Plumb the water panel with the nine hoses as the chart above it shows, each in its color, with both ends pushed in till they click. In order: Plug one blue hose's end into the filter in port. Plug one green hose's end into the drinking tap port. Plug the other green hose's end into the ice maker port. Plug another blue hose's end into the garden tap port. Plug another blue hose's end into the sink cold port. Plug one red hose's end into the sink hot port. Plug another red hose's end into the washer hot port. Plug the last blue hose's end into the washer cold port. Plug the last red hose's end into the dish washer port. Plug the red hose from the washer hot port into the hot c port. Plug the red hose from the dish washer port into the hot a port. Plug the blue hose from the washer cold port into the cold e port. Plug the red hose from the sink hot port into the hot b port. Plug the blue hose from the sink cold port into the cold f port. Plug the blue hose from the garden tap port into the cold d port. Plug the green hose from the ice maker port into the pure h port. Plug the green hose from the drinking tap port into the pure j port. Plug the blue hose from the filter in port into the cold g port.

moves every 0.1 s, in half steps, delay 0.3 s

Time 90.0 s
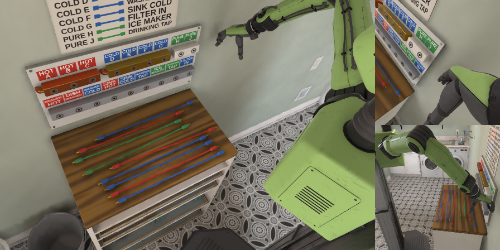C553 R568686488500600500422500562096t515488623i521606624m504606625r487607622e621586435

hold
Rm500498500
Ri498500500m500481499r500489501
Ri496500500m500456485r500458494
Ri495500500m502445462r502437467
Rm502459456r503450448
Ri498500500m502483469r502478458
Rr501496480
Rm500499494r500499493
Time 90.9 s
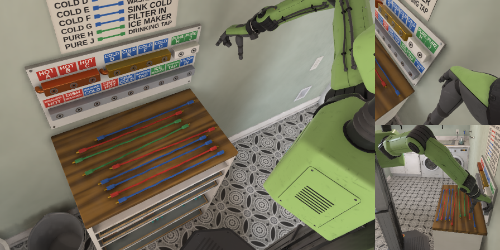C553 R568686488500600500422500562073t515488623i516605624m505547591r489543590e621586435

Rt500501500i500499500m500500496r500501494
R521498499500508511500t500509501i500491501r500501496
R551500499499522528500t500513501i500489501
R564506490498530541500t500514499i500485495
R555516480497534550500t500512493i500486489
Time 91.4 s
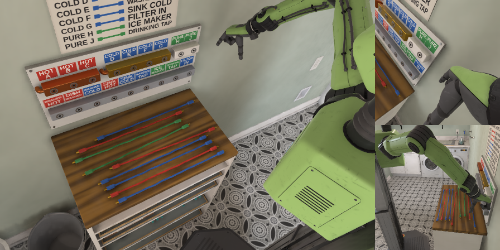C553 R569686488497600500423498564067t515491624i516602625m506544575r490540566e624587435

R530524470496534553500t500513486i500486483
R498530465495532551500t501511485i501489488
R471532461493532551500t501512489i501490494
R452536460492532550500t501512495i501490499
R439540460489534546500i501489500
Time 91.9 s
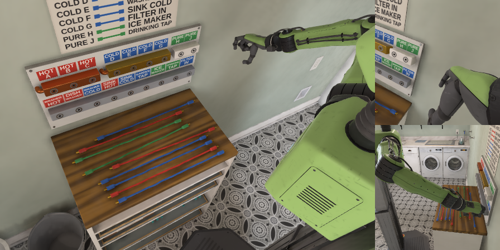C553 R578690483456590504452473584032t516513612i516577609m506544575r490540566e660615423

R427544463485534541500t501509499i501495500
R415554465481536537500t500503500i500499500
R401564468476536528500t500502498i501494497m500500498r500500499
R393568468470532517500t500498500i500498500m501500500r501500500
R388568466467528510500t501502500m500500501r500500501
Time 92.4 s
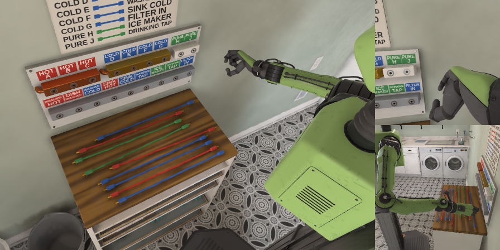C553 R560700474427566515493472596012t517528607i517566608m506544574r490540566e656663401

R389566463465520502500t501506498i501495498m500501500r500500499
R391564458464514494500t502514494i503487493m500500497r500500497
R394562453462508488500t500502499i500498499m500500499r500500499
R394560449462502484500t499496502i498506503m500500501r500500501
R394554442463496479500t499493504
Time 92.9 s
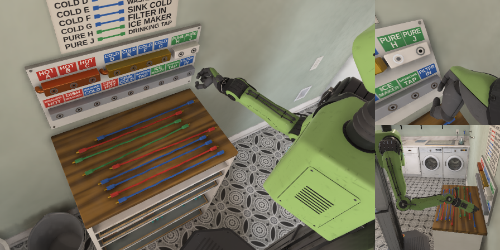C553 R531718465425566512517502598002t518534604i519558605m506544573r490540565e619687386

R396546435461490476500
R399536426461486474500
R402526416463480473500
R410512409465476472500
R419500404467474474500
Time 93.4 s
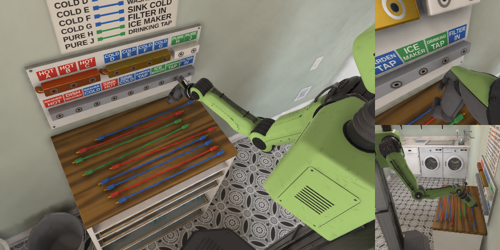C553 R503732447440578483516533593009t517530606i518564608m506544574r490540566e586685384

R433490407470474477500
R450484420475476479500
R471486449484482486500
R488494479494492494500
hold
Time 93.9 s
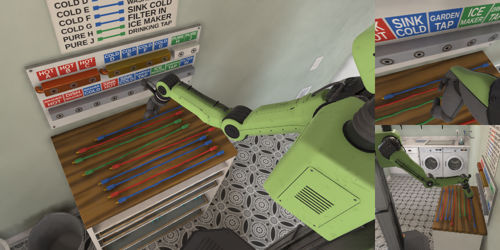C553 R484732422466579449506556583009t517530606i518564608m506544574r490540566e561672384

hold
R499500498 B499500501
R499500498 B495500510
B488500524
R501498497 B481499541
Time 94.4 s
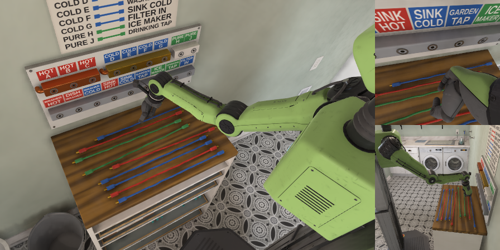C553 R483732419470578446505558581009t517530606i518564608m506544574r490540566e559669384

R502496495 B474499554
R500496494 B469498563
B466498569
B466498571
B467498568
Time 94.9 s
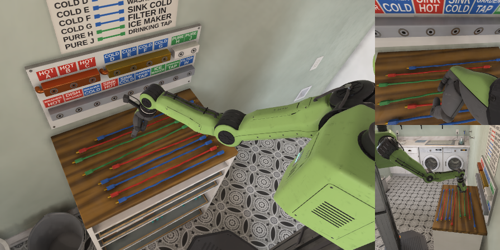C553 R476732393478578442492558581009t517530606i518564608m506544574r490540566e556669370

B471498561
B476499550
R499502503 B482499536
B489499521
R499502503
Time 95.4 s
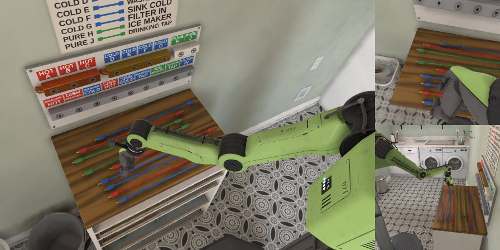C553 R474731353493578438473558577009t517530606i518564608m506544574r490540566e557669350

R499502503
hold
hold
hold
R504510501505488507500i500501500
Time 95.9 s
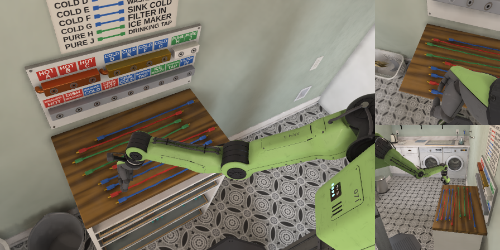C553 R474732348495578438470558576009t517530606i518564608m506544574r490540566e558669347

R505524502510478516500
R508530504511474519500
R508528504513474519500
R508528504513474519500
R509528501516474520500
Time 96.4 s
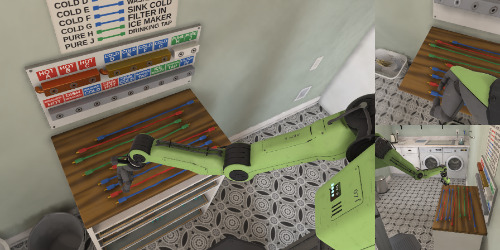C553 R475736349496581442456551574010t517530606i518565608m506544574r490540566e562673347

R509528501516474520500
R510530503518474519500
R508530504518476519500
R507530502519476519500
R509528501519478519500
